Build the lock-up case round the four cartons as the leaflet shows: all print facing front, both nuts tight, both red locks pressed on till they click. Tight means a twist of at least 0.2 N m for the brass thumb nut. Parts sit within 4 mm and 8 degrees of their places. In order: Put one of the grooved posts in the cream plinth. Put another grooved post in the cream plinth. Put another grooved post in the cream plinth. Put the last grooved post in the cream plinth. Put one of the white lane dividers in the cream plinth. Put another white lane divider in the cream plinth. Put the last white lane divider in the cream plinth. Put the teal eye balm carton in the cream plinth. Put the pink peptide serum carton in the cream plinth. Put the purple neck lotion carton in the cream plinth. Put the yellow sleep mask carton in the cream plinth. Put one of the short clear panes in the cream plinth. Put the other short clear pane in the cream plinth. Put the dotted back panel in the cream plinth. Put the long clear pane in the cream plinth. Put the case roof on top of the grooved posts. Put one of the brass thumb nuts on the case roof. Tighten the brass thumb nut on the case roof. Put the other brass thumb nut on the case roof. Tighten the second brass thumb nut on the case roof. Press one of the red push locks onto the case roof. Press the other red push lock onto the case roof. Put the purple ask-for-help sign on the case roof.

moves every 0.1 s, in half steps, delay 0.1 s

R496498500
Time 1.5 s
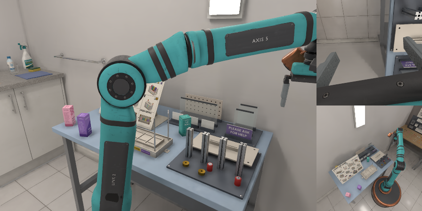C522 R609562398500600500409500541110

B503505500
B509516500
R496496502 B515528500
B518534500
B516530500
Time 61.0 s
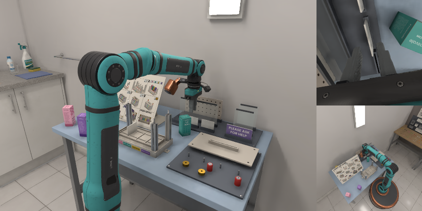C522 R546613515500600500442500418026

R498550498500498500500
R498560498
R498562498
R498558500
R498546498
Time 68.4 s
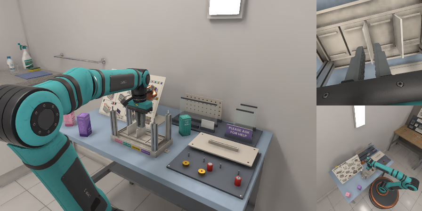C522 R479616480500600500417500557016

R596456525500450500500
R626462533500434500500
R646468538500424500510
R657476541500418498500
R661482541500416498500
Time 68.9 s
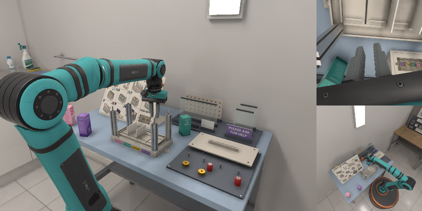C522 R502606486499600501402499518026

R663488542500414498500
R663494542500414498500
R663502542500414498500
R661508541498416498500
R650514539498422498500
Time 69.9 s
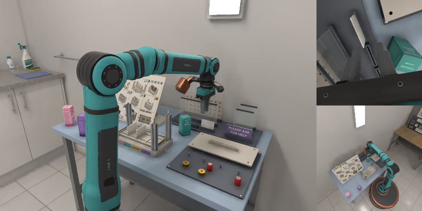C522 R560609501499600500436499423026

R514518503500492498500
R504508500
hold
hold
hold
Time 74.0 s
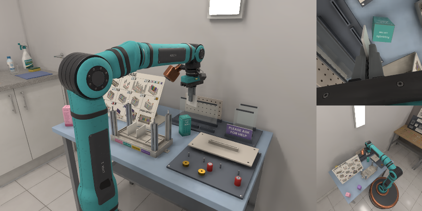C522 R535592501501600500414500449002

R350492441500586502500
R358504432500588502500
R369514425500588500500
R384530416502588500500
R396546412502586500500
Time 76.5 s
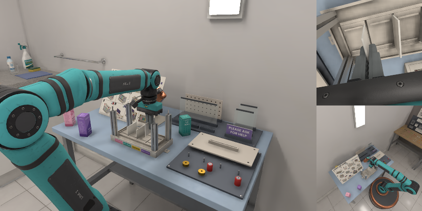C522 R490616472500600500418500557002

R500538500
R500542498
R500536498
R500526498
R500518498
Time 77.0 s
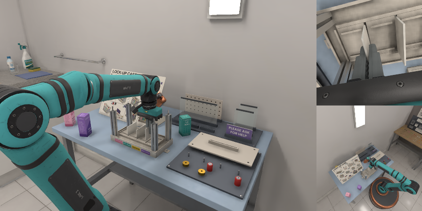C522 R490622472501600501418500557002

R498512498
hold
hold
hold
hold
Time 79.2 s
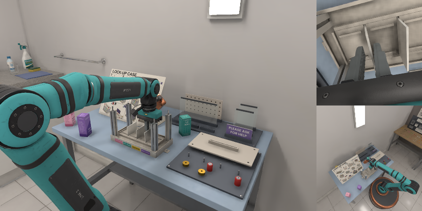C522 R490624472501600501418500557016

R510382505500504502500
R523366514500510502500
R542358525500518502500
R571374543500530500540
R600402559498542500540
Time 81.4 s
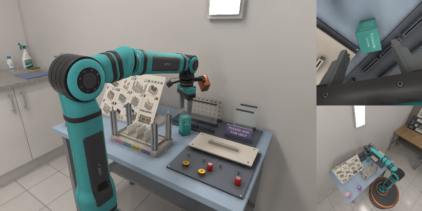C522 R534605498500600500468500595072

R500546498
R500558498
R498560498
R498554498
R498542498
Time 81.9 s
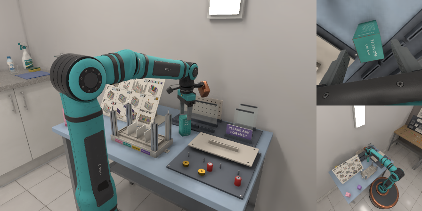C522 R534615498500600500468500595072

R498530498
R498518500
hold
hold
R500498498500500500460
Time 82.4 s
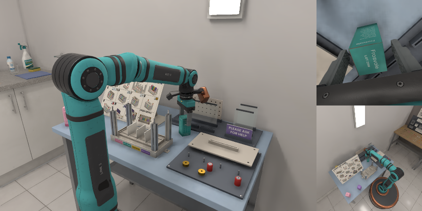C522 R534621498500600500468500595072

R500496498500500500460
R500496498500500500460
hold
R498498498
R498498498500500500460
R498498498500500500490
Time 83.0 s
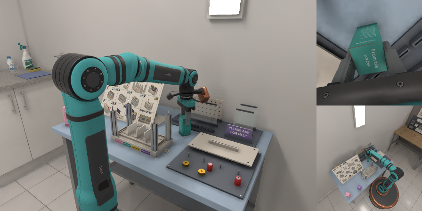C522 R534621498500600500468500595043

R498498500500500500490
R498498500500500500490
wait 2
R498486498
R496470498
R488450495502504500500
R476434492502510500500
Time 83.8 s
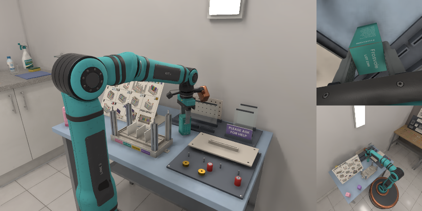C522 R534619498500600500468500595043

R449422486500522500500
R423412481500534500500
R396412475500544500500
R380416469500552500500
R368426467500556500500
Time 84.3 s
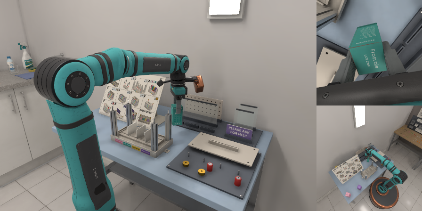C522 R520603495500600500488500599043

R362434464500560502500
R358444464500560502500
R358452464500560502500
R366466465500558502500
R378478467500552502500
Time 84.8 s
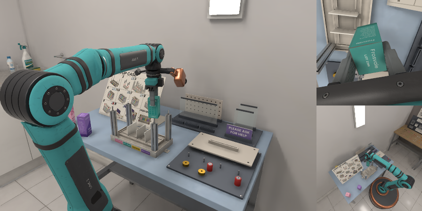C522 R492591488501600500531499595043

R400494473500544502500
R419508478500536502500
R445520486500524502500
R467522492500514502500
R484518495
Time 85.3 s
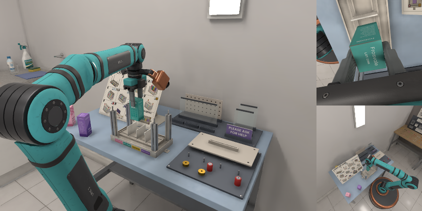C522 R473592484500600500557499582043

R494508498
hold
hold
R500510498
R500524498
R500532498
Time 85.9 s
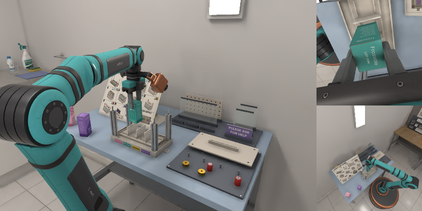C522 R473594484500600500557500582043

R498532498
R498526498
R498522498
hold
hold
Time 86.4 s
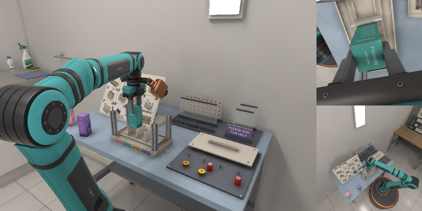C522 R473600484500600500557500582043

R500500498
R500498498
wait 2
R498508498
R498520498
R498534498
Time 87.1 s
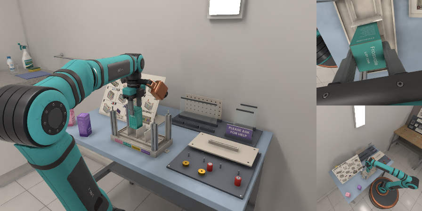C522 R473601484500600500557500582043

R500542498
R500540498
R500534498
R498526498
R498520498
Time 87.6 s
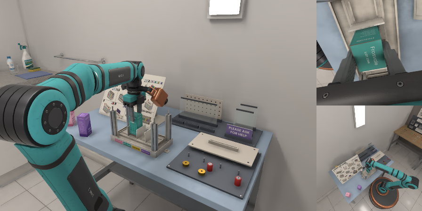C522 R473610483500600500557500582043

R500512500
hold
hold
hold
hold
R498502498500500500513
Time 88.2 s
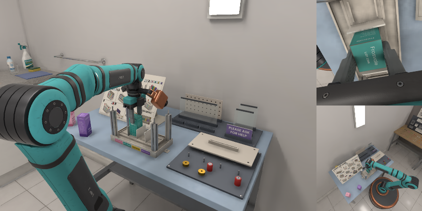C522 R473612484500600500557500582043

hold
hold
hold
R500488498
R500470498
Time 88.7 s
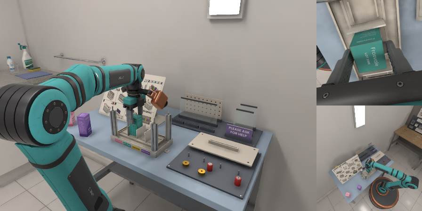C522 R473612484500600500557500582056

R500452498
R498440498
R494434502502496500500
R483430507500490500500
R461430517500476500500
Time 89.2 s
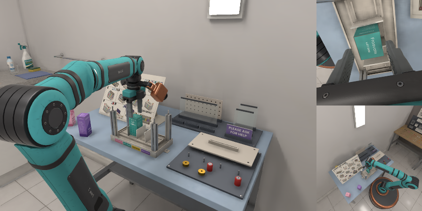C522 R472600484500600500556500583056

R430432529500456500500
R399444543500438500500
R374456553500422500500
R361472560500414502516
R355486564500410502500
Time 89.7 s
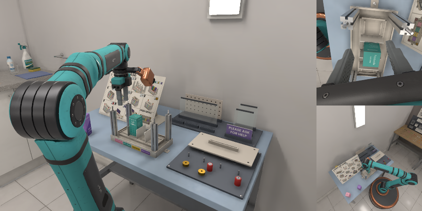C522 R452589493501600500516500599061

R353496564500410502500
R351502564500410502500
R351508562500410502500
R351512564502410502500
R351518564502410504500
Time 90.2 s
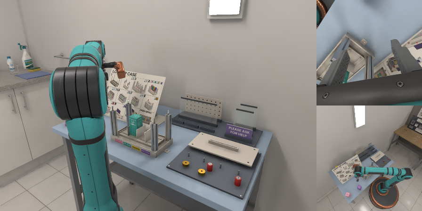C522 R422590507501600500452501588072

R353522564500410504500
R353526562500410502500
R355528562500410502500
R362530558500414502500
R374532555500422502500
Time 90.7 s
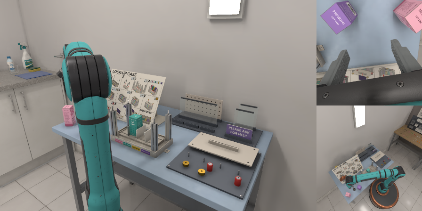C522 R395594519501600500412501547072

R392530547502434504500
R413528538502446504500
R436526528500460502500
R457522519500472502500
R473518510500484502500
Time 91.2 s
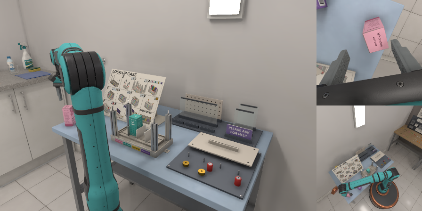C522 R375601529501600500400501506072

hold
hold
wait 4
R502496496
hold
hold
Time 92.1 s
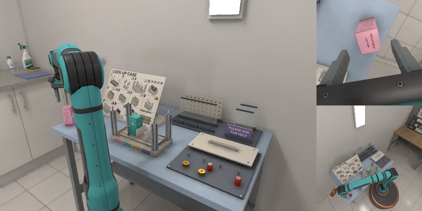C522 R373603530500600500400500501072

R502514498
R502532498
R502552498
R502562498
R502566498
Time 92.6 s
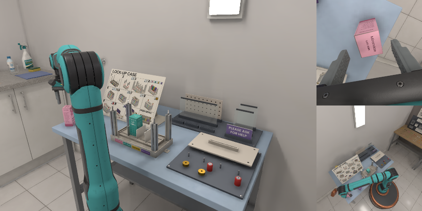C522 R373609530500600500400500501072

R502562498
R502550496
R500534496
R500518496
hold
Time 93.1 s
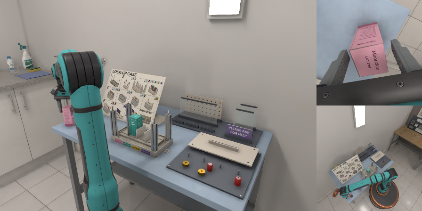C522 R373620529500600500400500501072

hold
R502498498500498500460
R502498498500498500460
R500498498500500500460
R500498498502500500460
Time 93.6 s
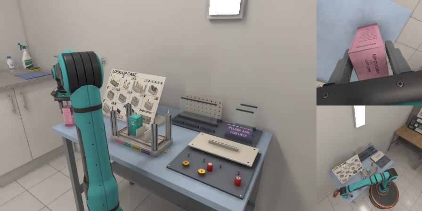C522 R373621529500600500400500500043

R500498498502500500490
R500498498500500500490
R500498498500500500490
hold
hold
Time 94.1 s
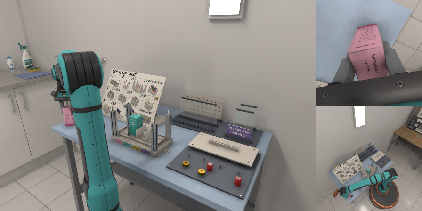C522 R373621530500600500400500500043

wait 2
R502484498
R504474498500502500500
R512468497500508500500
R524470496500518500500
R549472491500534500500
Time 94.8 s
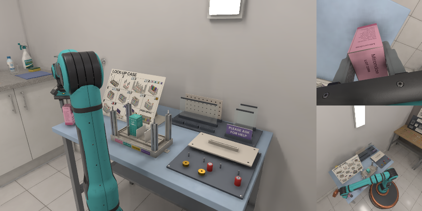C522 R373618530500600500400500501043

R573472487500550500500
R600468479502566500500
R616466470502578500500
R625464463500586498500
R629462457500588498500
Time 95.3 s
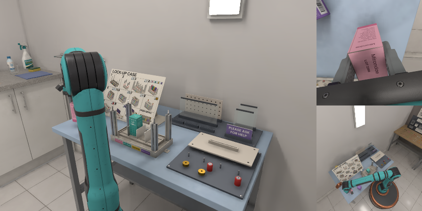C522 R391612526499600500410499543043

R630462453498588498500
R630460449500588498500
R628460445500588498500
R628460441500590498500
R629458437498590498500
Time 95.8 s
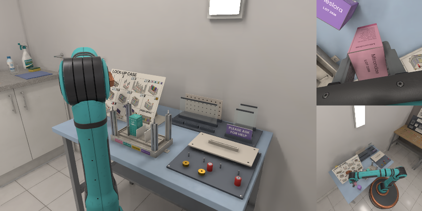C522 R415605517499600500448499586043

R629460433498590498500
R627458433498588498500
R625460431500586498500
R617462432500580498500
R605468435498574498500
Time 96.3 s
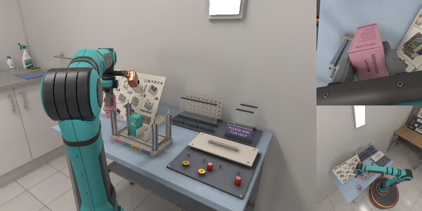C522 R441597504499600500510500599043

R588472444498562498500
R571480455498550498500
R551486465498536498500
R534494476498526498500
R519496485
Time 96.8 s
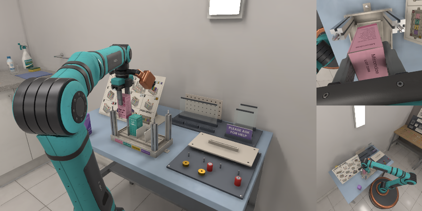C522 R459592493499600500552500586043

hold
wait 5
R498498498
hold
hold
R498514498
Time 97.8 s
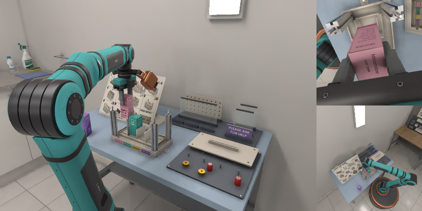C522 R462592492500600500557500582043

R496530498
R496540498
R496540498
R498532498
R498526498
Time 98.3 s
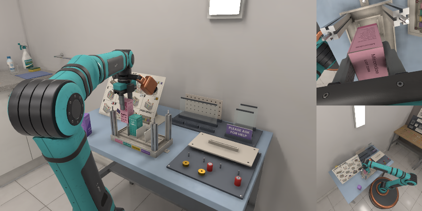C522 R461599492500600500557500582043

R500514498
hold
hold
hold
R498508498
R498520498
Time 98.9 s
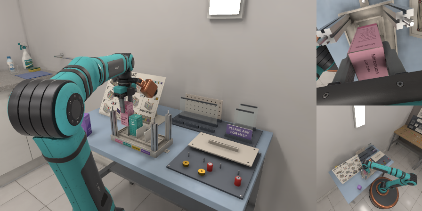C522 R461602492500600500557500582043

R500534498
R500542498
R500540498
R498534498
R498526498
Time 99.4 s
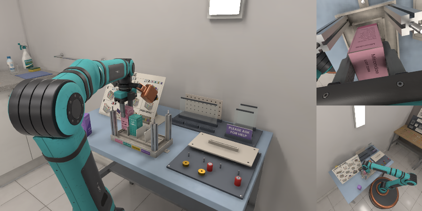C522 R461609492500600500557500582043

R498520498
R500512498
hold
hold
R500500498500502500513
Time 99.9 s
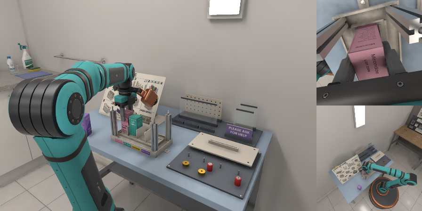C522 R461613492500600500557500582043

hold
hold
hold
R498496498
R498482498
R498464498
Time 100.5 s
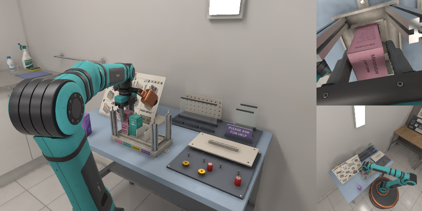C522 R461612492500600500558500582056

R500442498
R500428498500498500500
R496422500500496500500
R488422501500488500500
R468426502500470500500
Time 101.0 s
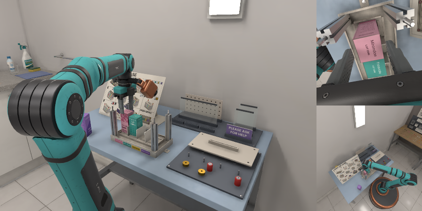C522 R461599492500600500556500583056

R448432504500448500500
R427450507500430500500
R417468508500420500516
R411486510502414500500
R411498510500412502500
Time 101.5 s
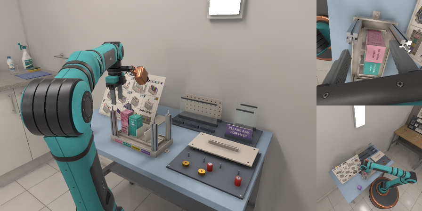C522 R447589494501600500512500599072

R409508510500412502500
R409514510500412502500
R409520510500412502500
R409524510500412502500
R411528510500412502500
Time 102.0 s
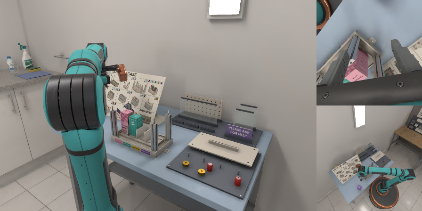C522 R430591496501600500455501589072

R411530510502414502500
R413532510502416502500
R415532510502418502500
R425530507500428502500
R437528506500440502500
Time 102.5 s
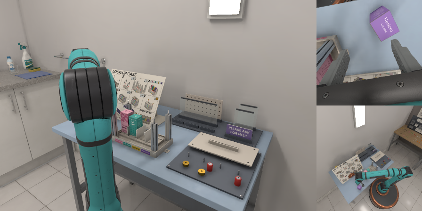C522 R410598499501600500409500542072

R456522503500456502500
R470516502500470502500
R484508501500484502500
hold
R498500500500498500500
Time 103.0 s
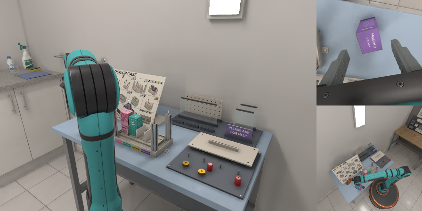C522 R404602500500600500402500521072

hold
R500498498
hold
R500508496
R500524498
R500546498500498500500
